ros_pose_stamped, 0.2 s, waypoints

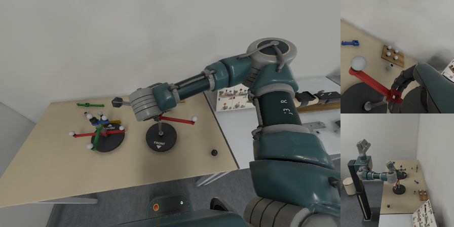R 446 -4 211, 1 -4 -100, 95 -32 2, 20, tips 15 29 124, 23 64 125, 7 65 125, -10 42 56, -22 42 51. Base. Head -8 52. Camera 128 -13 631, 61 -8 -79, -14 -99 0
pose: {position: {x: 0.4456, y: -0.0036, z: 0.2110}, orientation: {x: 0.811, y: 0.585, z: -0.008, w: 0.019}}
gripper: {position: 0.0203}
thumb: {thumb_x: 0.0150, thumb_y: 0.0292, thumb_z: 0.1241}
index: {index_x: 0.0232, index_y: 0.0644, index_z: 0.1253}
middle: {middle_x: 0.0066, middle_y: 0.0647, middle_z: 0.1251}
ring: {ring_x: -0.0098, ring_y: 0.0423, ring_z: 0.0558}
little: {little_x: -0.0219, little_y: 0.0415, little_z: 0.0508}
base: {forward: 0.0000, left: 0.0000, turn_left: 0.000}
head: {pan: -0.139, tilt: 0.907}

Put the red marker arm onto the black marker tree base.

pose: {position: {x: 0.4461, y: -0.0036, z: 0.1976}, orientation: {x: 0.805, y: 0.593, z: -0.010, w: 0.025}}
gripper: {position: 0.0054}
thumb: {thumb_x: 0.0178, thumb_y: 0.0539, thumb_z: 0.1152}
index: {index_x: 0.0216, index_y: 0.0517, index_z: 0.1212}
middle: {middle_x: 0.0061, middle_y: 0.0531, middle_z: 0.1208}
ring: {ring_x: -0.0099, ring_y: 0.0424, ring_z: 0.0557}
little: {little_x: -0.0212, little_y: 0.0407, little_z: 0.0514}
base: {forward: -0.0001, left: 0.0000, turn_left: 0.000}
head: {pan: -0.138, tilt: 0.907}
